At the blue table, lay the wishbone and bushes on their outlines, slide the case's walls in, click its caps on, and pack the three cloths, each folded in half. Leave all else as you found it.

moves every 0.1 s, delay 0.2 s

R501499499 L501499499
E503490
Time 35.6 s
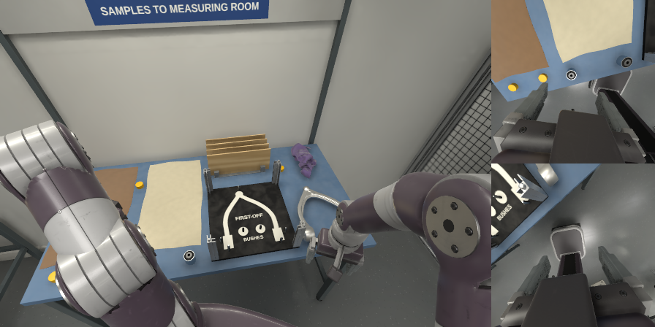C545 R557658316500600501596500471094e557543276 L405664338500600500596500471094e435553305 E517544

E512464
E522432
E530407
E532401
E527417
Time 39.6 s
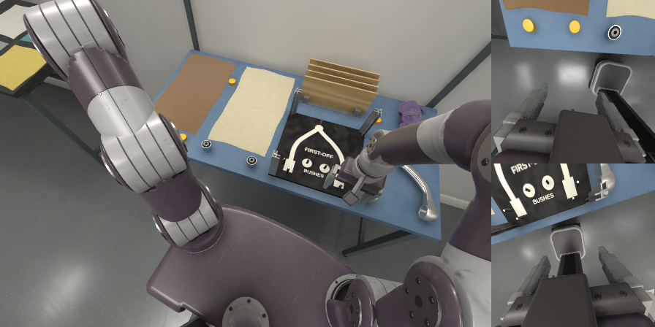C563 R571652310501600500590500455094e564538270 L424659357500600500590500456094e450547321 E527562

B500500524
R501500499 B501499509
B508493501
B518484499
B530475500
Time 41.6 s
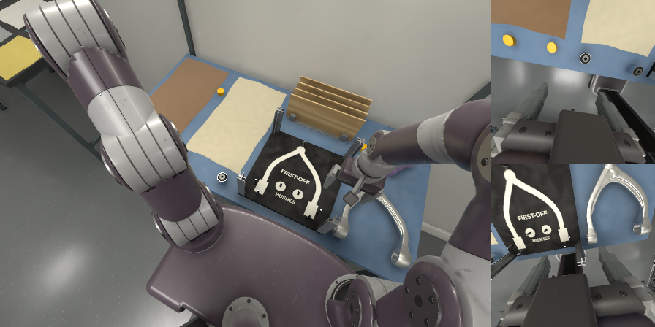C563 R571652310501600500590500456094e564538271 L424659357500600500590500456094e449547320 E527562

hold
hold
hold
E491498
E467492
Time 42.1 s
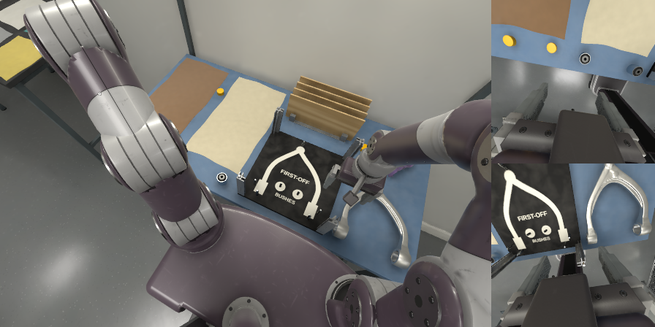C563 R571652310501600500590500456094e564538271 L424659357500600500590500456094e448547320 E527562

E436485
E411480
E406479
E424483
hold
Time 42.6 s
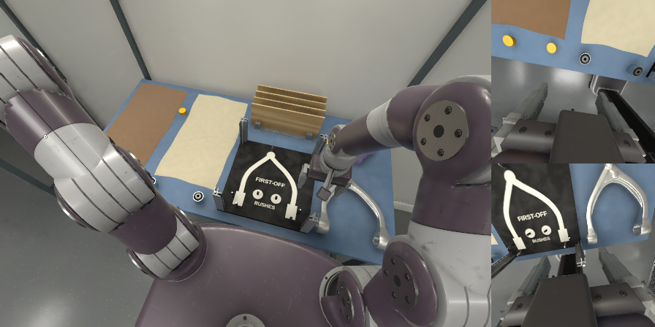C559 R549653325500600501598500480094e552539285 L395660332500600500598500480094e428548302 E512559

hold
hold
hold
hold
hold
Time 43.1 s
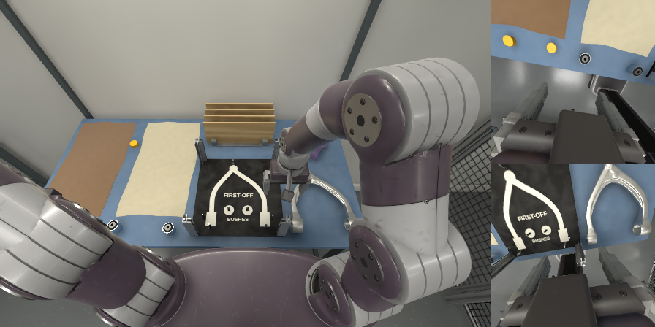C557 R529654332500600501600500501094e540540294 L377660307500600500600500501094e415549285 E500556

hold
R504500500 L505499501
R508500501500500500497 L511499504500500500497
R515500502500499500500 L521498509
R522500503500499500496 L529497512500500500496
R527500505500499500500 L536497516
R530500505500498500497 L541497518500500500497
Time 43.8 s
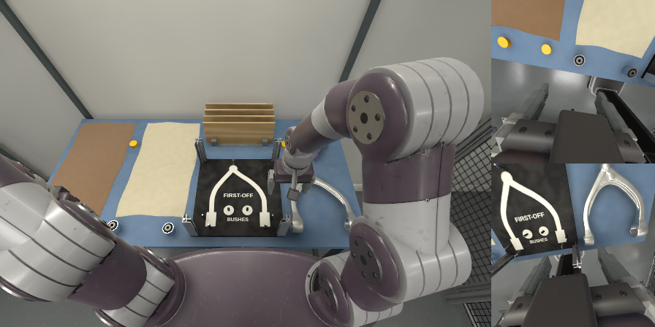C557 R533654333500600501600500502087e542540294 L383660310500600500600500502087e418548286 E500556

R531500506 L543498519
R532500506500499500497 L543498520500501500497
R531500506500498500500 L542497520
R531501505500498499496 L543497520501500499497
R531501505500498499500 L542498519
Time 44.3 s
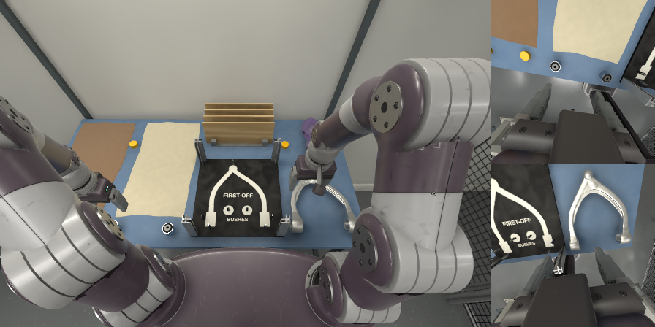C557 R549655336499600500600501504081e549540296 L404659320499600499600501501081e429545290 E500556

R532500506500499499497 L543498519501500499496
R532500506500499500500 L543497520
R531500505500498500497 L543497520500500499497
R530500505 L543498519
R527501505500499499500 L543499517
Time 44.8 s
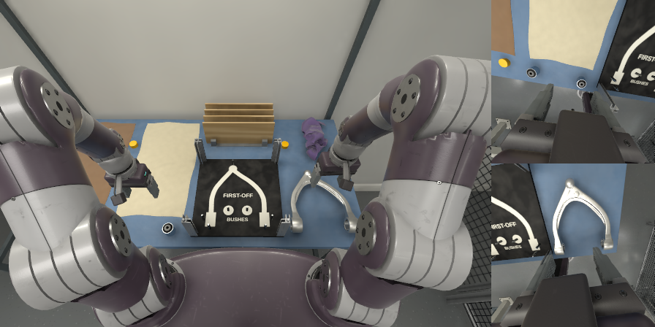C557 R565655339499600500600501507071e556542299 L426658331499600500600501501071e440543294 E500556

R523501504501498499500 L544499513501501499500
R519501502501498499496 L544499510501501499496
R515501501 L545499506
R511501500500499499500 L547500504500501499500
R509501500 L546501502500502499500
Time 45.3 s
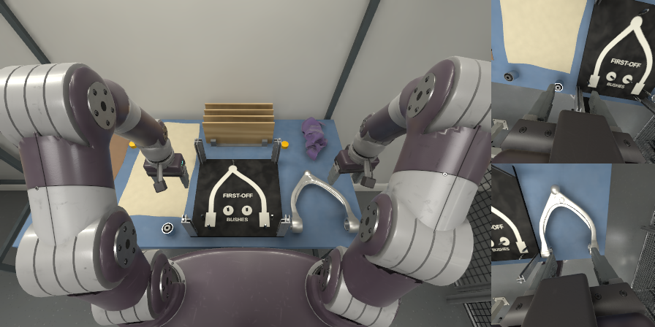C557 R577656342499600500599500510067e563544301 L449658338499600500600501500067e451544298 E500556

R508502500500499500497 L547502502
R508502500500499500500 L546501502
R508501499500499500500 L547501502501501499496
R508501499500498500500 L547501501
R508502499500498500497 L547501501500502498500
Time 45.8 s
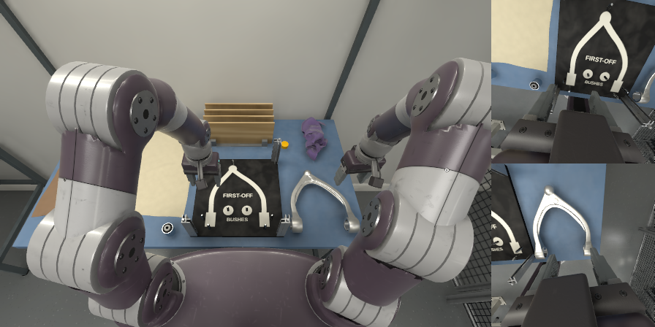C557 R582657342500600500599500512064e565546302 L473659340499600500600501498067e463545300 E500556

R508502500 L547501501
R508501500 L547501502500501499497
R508501500500499500500 L546501502
R508501499500498500497 L547501502500502499500
R508501499 L547501501
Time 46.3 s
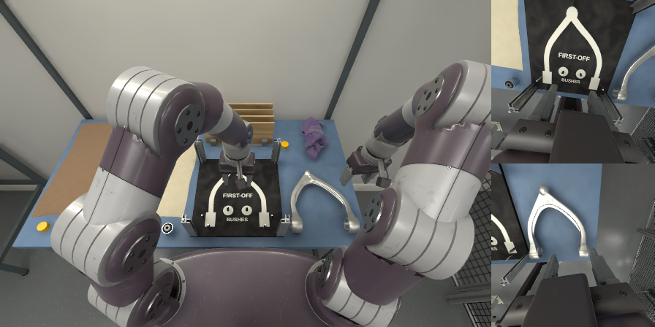C557 R587658343499600500599501514061e568547303 L498660341499600500600501496060e475548302 E500556

R508501500501499499500 L547501502501501499497
R508501500501499499500 L547501502501501499500
R507502499500499500497 L546502502
R507506499500499500500 L543506501500501499500
R506511500500499500500 L539511501500501499497
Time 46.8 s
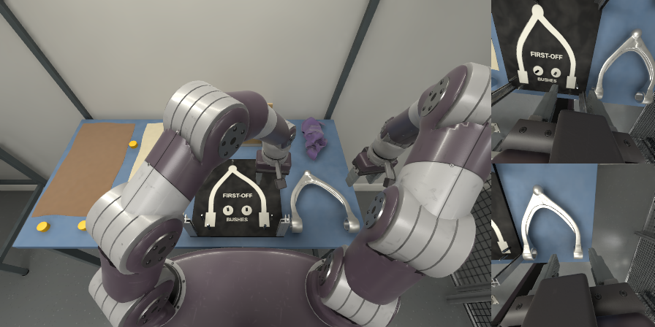C557 R592660343500600500599500517055e571548304 L523661342499600500600501494057e489555303 E500556

R504518499 L532519501500501499500
R502526499500499499497 L526526501
R500534499 L518535500
R499539499 L514541500501501499497
R499538499 L510540500
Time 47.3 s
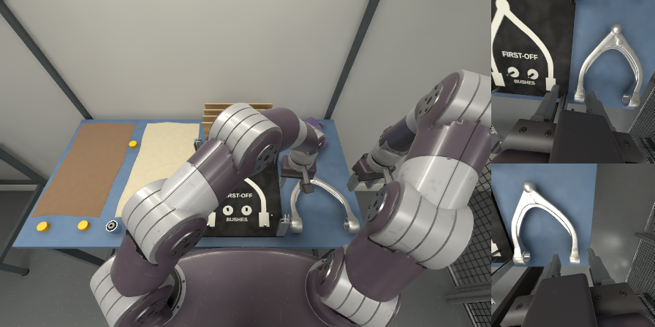C557 R594670343500600500598500519052e574554308 L540670343499600500600501492054e501567306 E500556

R499533498 L508534500500500499500
R499523499 L505524499
R499513499501501500497 L503514500
R499505499 L501506500501500499500
R499500498500500500500
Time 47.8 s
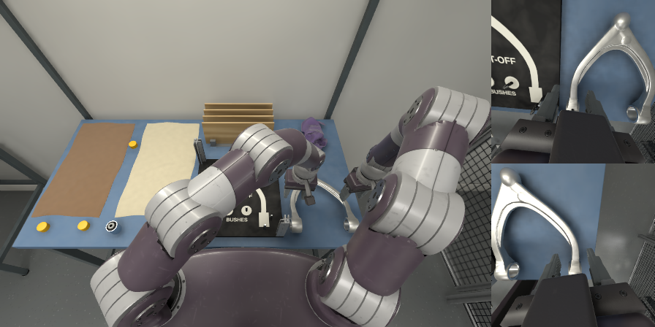C557 R594687343500600500598500519052e579566316 L545688343499600499600501492051e507581310 E500556

R499499499
L499499499
hold
hold
hold
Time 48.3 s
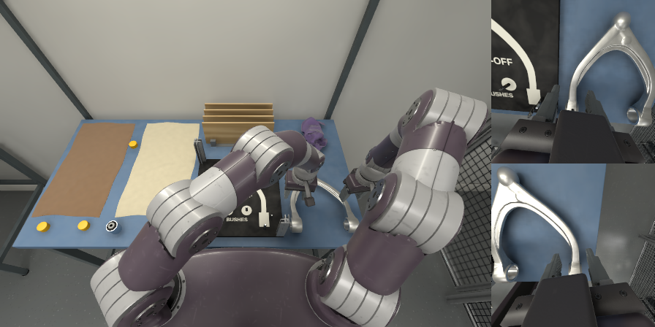C557 R594688343500600500598500518049e580568317 L545689343500600500600500492051e508583310 E500556

hold
R498498498
L498498499
hold
R499498499
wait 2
R499502499 L499502498
R500506498500501500500 L499506498500500500497
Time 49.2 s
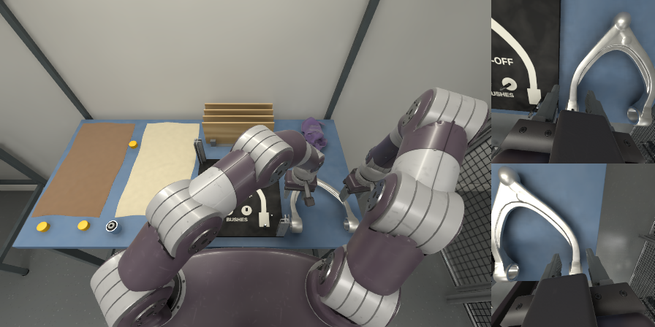C557 R594688343500600500598500518049e579567317 L545689343500600500600500492051e508582310 E500556

R501512497500502500500 L500512497500499500500
R501518497500503500497 L500517496
R501523497501504499500 L500523495500498499500
R501525497501505499500 L500525495500497499500
R502523497501504499500 L500524496
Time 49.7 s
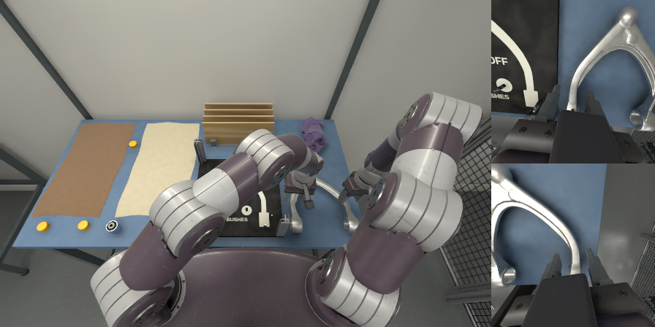C557 R595693342499600500599501516046e581572319 L545694342499600500600501493048e509586310 E500556

R501520497500504500500 L500521496501498500500
R501514497 L500515497501499500497
R500508498 L499508497
R500503499501501499500 L499503498500500499500
hold
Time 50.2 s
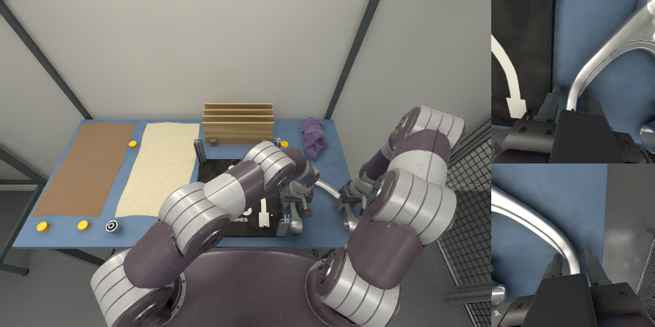C557 R596705341500600500600500509046e584581322 L546706340500600500600500497045e511595311 E500556

hold
hold
hold
hold
R499499499500500500460 L499499499500500500460
R499499499500500500460 L499499499500500500460
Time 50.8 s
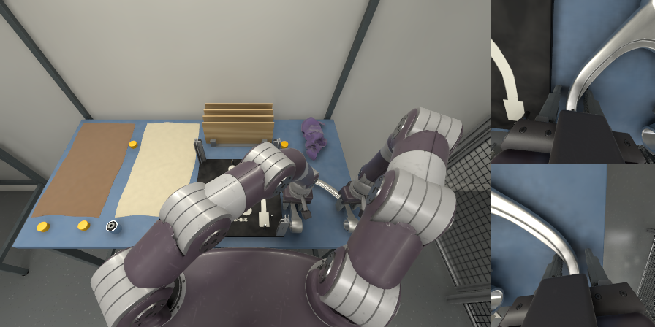C557 R596706341500600500600500508046e584582322 L546707340500600500600500497045e511596311 E500556

R499499499500500500469 L499499499500500500460
L497502498500500501490
L498502498500500500490
L498502498500500500490
hold
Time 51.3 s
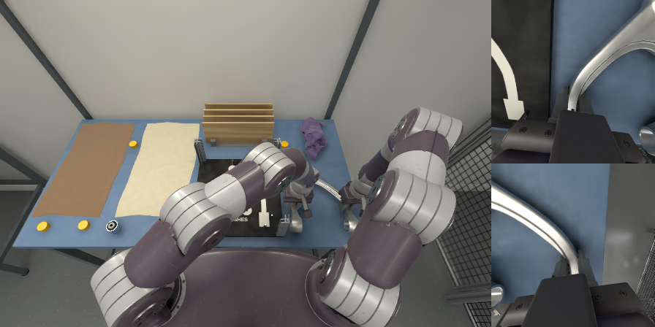C557 R596705341500600499600500509020e585582323 L546706341501600500600500498020e512595311 E500556

hold
hold
hold
R500498501 L498499498
R500495501 L498496498
R500489501 L498490498
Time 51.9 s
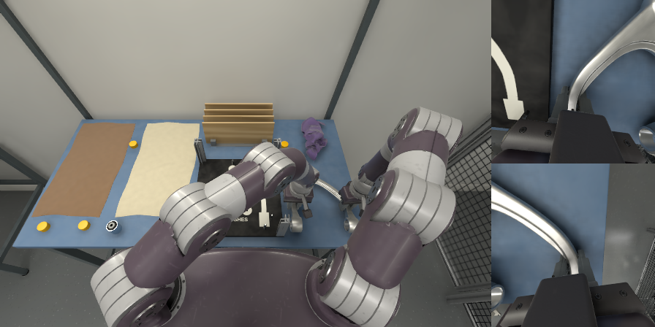C557 R596705341500600499600500509020e585582323 L546706341501600500600499498020e512595311 E500556

R500482501 L498483498
R500477500 L497478497
R500474501 L497475498
R500472502 L498474499
R500470503 L498471500
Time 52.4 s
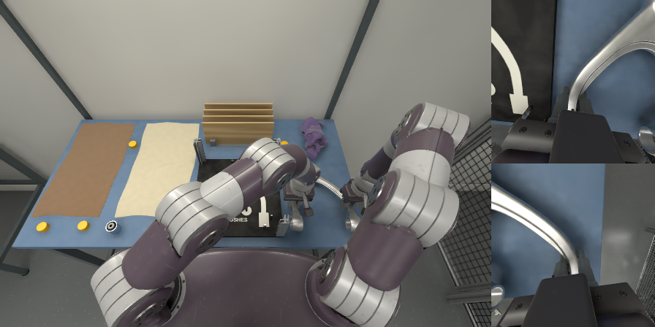C557 R595700340500600500600500509020e583577320 L546701340501600501600499498020e510590310 E500556

R499467504 L497468501
R499464505 L496465502
R498460506 L495461503
R497459507 L495460504
R496458508 L494459505
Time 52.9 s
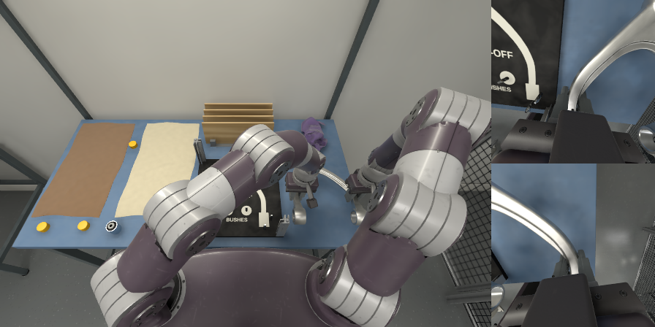C557 R595685341500600500600500509020e579565315 L545686341500600501600500498020e507579308 E500556

R494460507 L492461505
R489466506 L487467504
R483473505 L480474503499501500500
R474481505 L472482502
R468489504 L465489500
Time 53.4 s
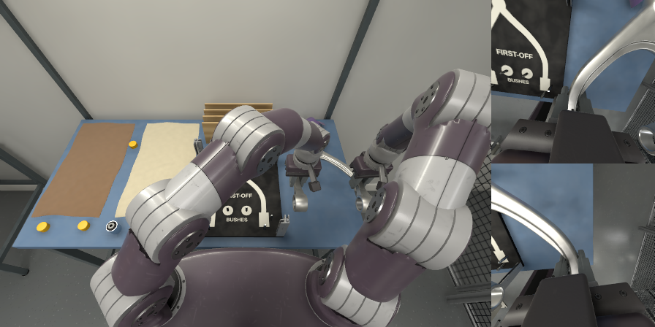C557 R591666344500600499600500509020e572553308 L542667344500600501600500498020e501567306 E500556

R463494503 L460494499
R461496502 L458496499
R461497502 L457498499
R460497502 L457498498
R460498502 L456498498
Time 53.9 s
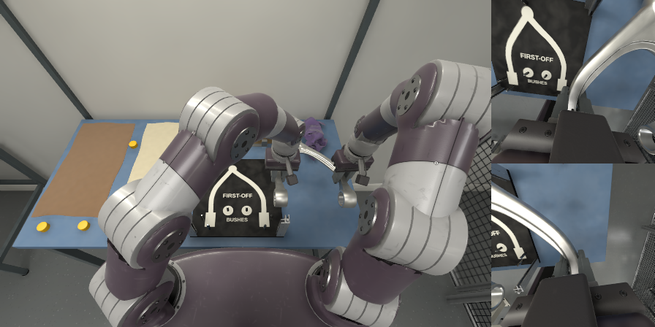C557 R575661346500600499600500509020e562548306 L526662346501600501600499498020e491558305 E500556

R460498502 L456498498
R460498502 L456498498
R460497502 L456498498
R461498502 L456498498
R460498502 L456498498
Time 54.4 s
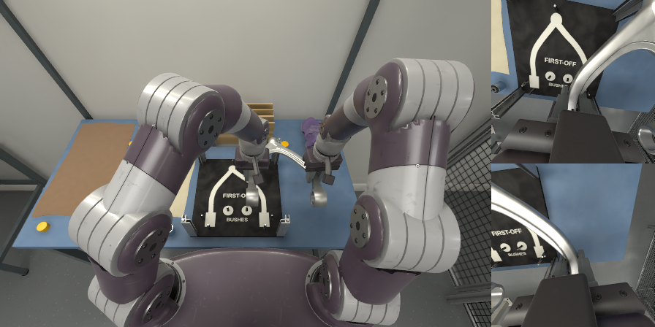C557 R553661346500600499600500509020e551547306 L504662346501600501600499498020e480553305 E500556

R461498502 L456498498
R462498503 L457498498
R464500502 L459500498
R468504502 L463503498
R475510502 L470509497
